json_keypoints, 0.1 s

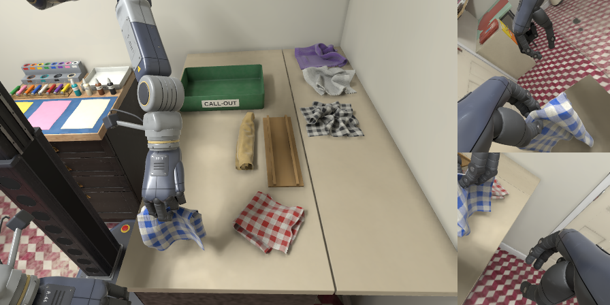R 350 -437 117, 10 13 -99, 99 -2 10, 26, tips 15 26 124, 24 67 126, 6 67 125, -10 40 66, -21 39 60. L 424 -263 153, 0 1 -100, 1 100 1, 0, tips 15 -41 123, 23 -57 125, 5 -55 125, -10 -43 55, -22 -42 51. Base. Camera 602 -599 641, -8 71 -70, 100 4 -7
{"right": {"points": [338.3, -453.4, 235.0, 327.4, -437.0, 114.4, 373.2, -437.9, 119.0], "thumb": [15.0, 26.3, 124.4], "index": [24.1, 67.1, 125.6], "middle": [6.1, 67.3, 125.4], "ring": [-9.9, 40.5, 66.2], "little": [-21.4, 39.0, 59.7]}, "left": {"points": [423.7, -264.0, 273.5, 424.3, -253.2, 153.6, 424.1, -273.3, 153.4], "thumb": [15.5, -40.8, 123.1], "index": [22.9, -56.5, 125.1], "middle": [5.3, -55.3, 124.8], "ring": [-10.0, -42.7, 55.5], "little": [-22.0, -42.2, 50.9]}, "base": [0.0, 0.0, 0.000]}

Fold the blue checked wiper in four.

{"right": {"points": [338.2, -453.0, 235.3, 327.3, -436.6, 114.7, 373.2, -437.4, 119.3], "thumb": [14.9, 26.4, 124.4], "index": [24.1, 67.0, 125.6], "middle": [5.9, 67.7, 125.6], "ring": [-9.9, 40.6, 65.6], "little": [-21.2, 39.0, 60.1]}, "left": {"points": [423.5, -273.9, 269.8, 424.1, -264.1, 149.8, 424.0, -284.1, 149.9], "thumb": [16.9, -53.5, 118.3], "index": [21.7, -49.9, 122.0], "middle": [5.7, -48.4, 121.6], "ring": [-10.1, -42.9, 55.2], "little": [-21.3, -41.3, 51.0]}}
